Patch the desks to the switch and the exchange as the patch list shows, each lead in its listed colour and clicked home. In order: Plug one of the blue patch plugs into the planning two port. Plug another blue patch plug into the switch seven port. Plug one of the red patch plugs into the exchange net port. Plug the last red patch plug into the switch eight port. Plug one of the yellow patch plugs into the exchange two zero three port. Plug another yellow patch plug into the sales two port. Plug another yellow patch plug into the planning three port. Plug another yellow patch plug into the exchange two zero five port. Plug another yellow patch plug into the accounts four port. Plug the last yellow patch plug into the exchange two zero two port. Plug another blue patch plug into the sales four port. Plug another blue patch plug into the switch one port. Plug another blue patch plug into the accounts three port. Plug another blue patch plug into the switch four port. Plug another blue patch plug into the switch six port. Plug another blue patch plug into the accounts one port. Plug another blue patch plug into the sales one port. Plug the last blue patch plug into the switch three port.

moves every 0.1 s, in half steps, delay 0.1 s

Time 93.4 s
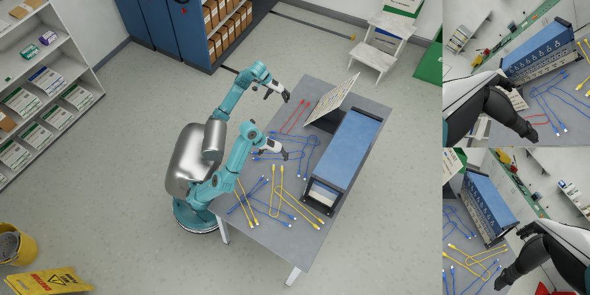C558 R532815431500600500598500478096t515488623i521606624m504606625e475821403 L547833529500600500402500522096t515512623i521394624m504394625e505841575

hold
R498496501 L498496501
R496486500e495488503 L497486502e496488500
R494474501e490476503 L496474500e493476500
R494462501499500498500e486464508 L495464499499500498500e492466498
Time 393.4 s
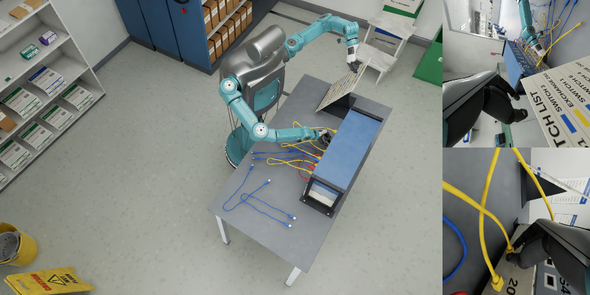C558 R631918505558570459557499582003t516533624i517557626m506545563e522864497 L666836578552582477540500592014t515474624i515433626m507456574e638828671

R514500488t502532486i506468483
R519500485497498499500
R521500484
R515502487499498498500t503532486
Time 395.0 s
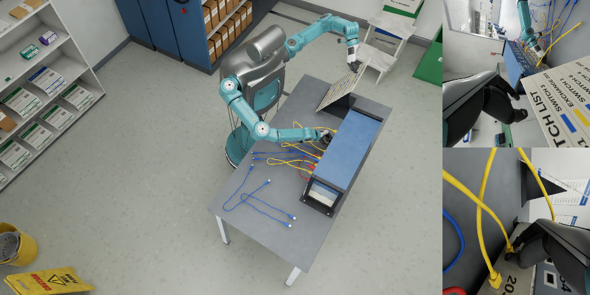C558 R632918504559570460556500583005t519531625i517558626m506545563e524862497 L666836577552582477540500592014t515474624i515433626m507456574e638828671

Rt500498499i499501499
R497496499t500497500i500501499
R485478506t499493500i499509499m500499504
R472458516t498496500i499510499
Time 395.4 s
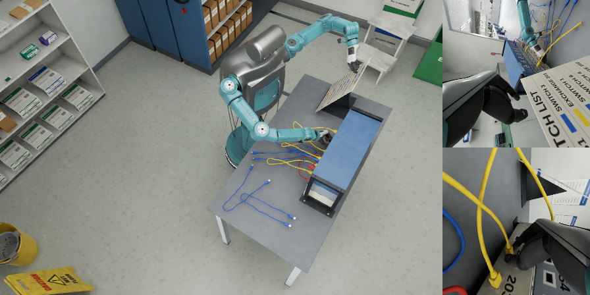C558 R631916505559570460556500583010t519528624i516561625m506545563e522861496 L666836577552582477540500592014t515474624i515433626m507456574e638828671

R461440525t497498500i499508500m500499508
R455430526i499502500m500500505
R450422526m500500503
R447418524m500500502
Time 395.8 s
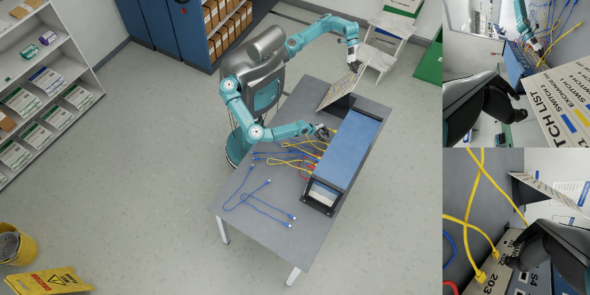C558 R622902510559570460556500583015t516526624i515568625m506544570e513857489 L666836577552582477540500592014t515474624i515433626m507456574e638828671

R446414522m500500502
R444412518
R442414515501500502500m500500502
R441414511501502502500m500500502
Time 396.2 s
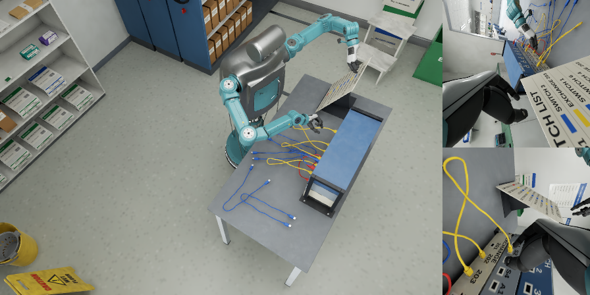C558 R610883514559570460556500583015t516526624i515568625m506543572e504850483 L666836577552582477540500592014t515474624i515433626m507456574e638828671

R442412503m500500502e459446477
R442412499501504502500m500500502e459442480
R442414492502506503500
R441414485502506503500
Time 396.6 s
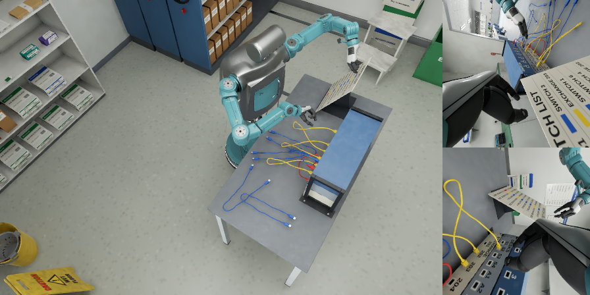C558 R597865513557570458559500581015t516526624i515568625m506543574e495839479 L666836577552582477540500592014t515474624i515433626m507456574e638828671

R439416482502506503500
R439418478502508503500
R437420474502510503500
R434424469502510503500
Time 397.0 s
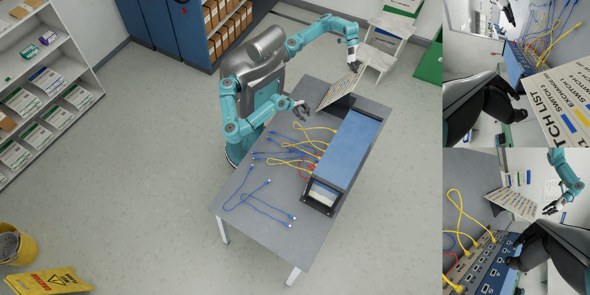C558 R584847509554572455564500577015t516526624i515568625m506543574e484829477 L666836577552582477540500592014t515474624i515433626m507456574e638828671

R432430463504512502500
R429436457504514502500
R427444450502514503500e429472513
R430452443503514505500
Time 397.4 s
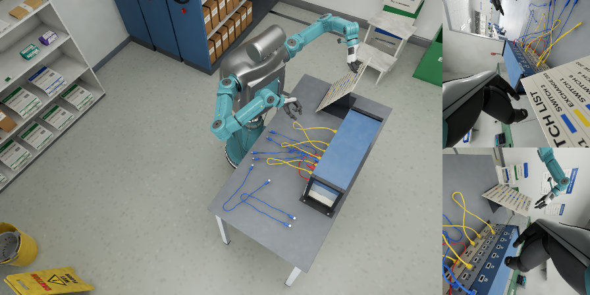C558 R569834500548573452571500570015t516526624i515568625m506543574e469823479 L666836577552582477540500592014t515474624i515433626m507456574e638828671

R436458440505516504500
R444462438504514502500
R454464441501512502500
R462468446501508502500
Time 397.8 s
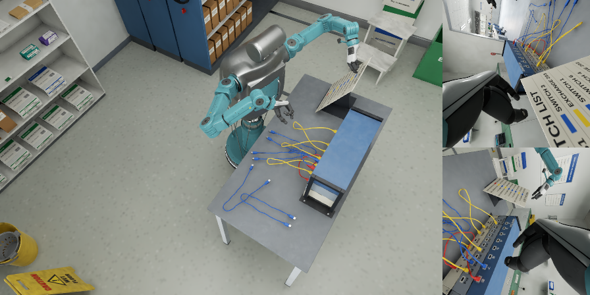C558 R556825487542575449578499563015t516526624i515568625m506543574e458822482 L666836577552582477540500592014t515474624i515433626m507456574e638828671

R470472452501506502500
R476476458501506502500
R488486475
hold
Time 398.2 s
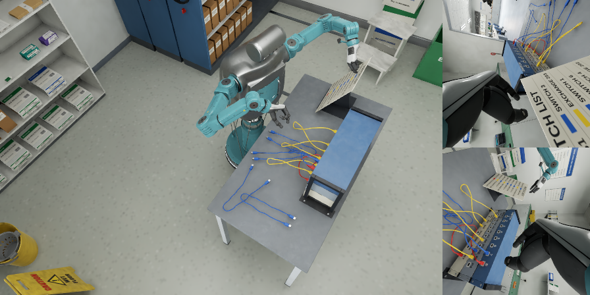C558 R551821478540576448580499560015t516526624i515568625m506543574e455821483 L666836577552582477540500592014t515474624i515433626m507456574e638828671

hold
hold
hold
B500499499
B500493491
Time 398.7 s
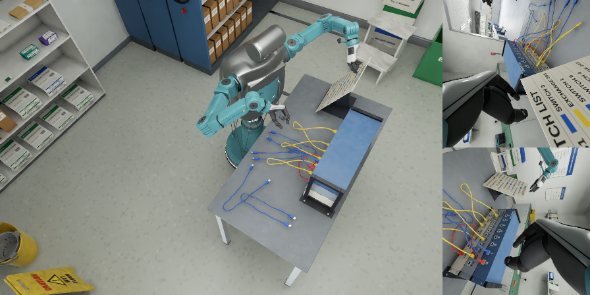C558 R551821478539576448580500560015t516526624i515568625m506543574e455821483 L666836577552582477540500592014t515474624i515433626m507456574e638828670

B500483475
B499472458
B499463445
B498457438
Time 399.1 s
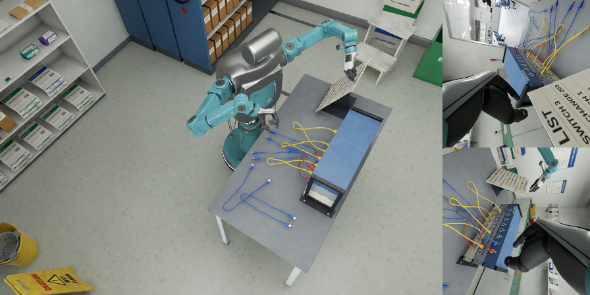C558 R527821469533576444586500550015t516526624i515568625m506543574e433821484 L653836554549582471551500586014t515474624i515433626m507456574e636828650

B498456436
B498459439
B498465447
B499473460
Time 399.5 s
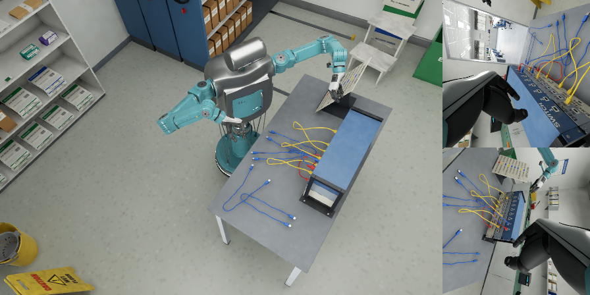C558 R486821460522576439594499533015t516526624i515568625m506543574e397821493 L626836520543582463566500575014t515474624i515433626m507456574e627828617

B500484476
hold
hold
hold
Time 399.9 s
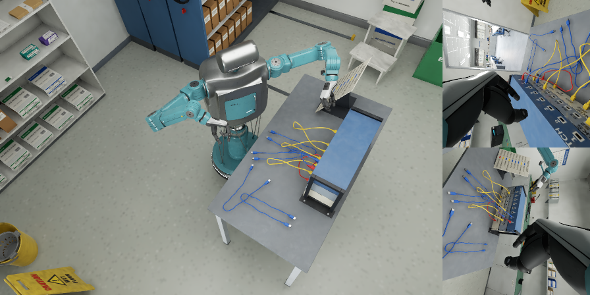C558 R478821459520576438596500530015t516526624i515568625m506543574e389821495 L619836513542582461569500573014t515474624i515433626m507456574e624828610

hold
hold
hold
hold
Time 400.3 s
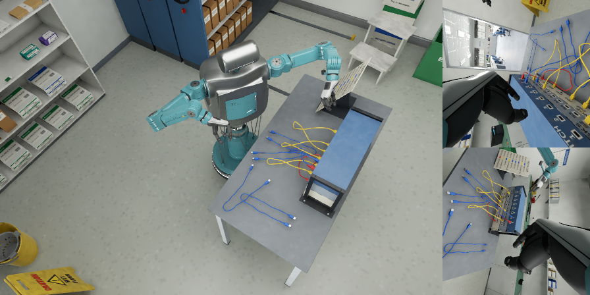C558 R478821459519576438596500530015t516526624i515568625m506543574e389821495 L620836513542582461569500573014t515474624i515433626m507456574e625828611

hold
hold
L487512505500506500500
L475526509500512500500
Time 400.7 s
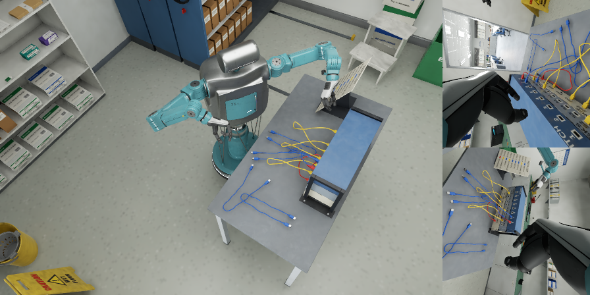C558 R478821459519576438596500529015t516526624i515568625m506543574e389821495 L618837514541582460570500571014t515474624i515433626m507456574e624828611

L473530513501522502500
L473528513501530502500
L473528513501536502500
L473530513503538501500
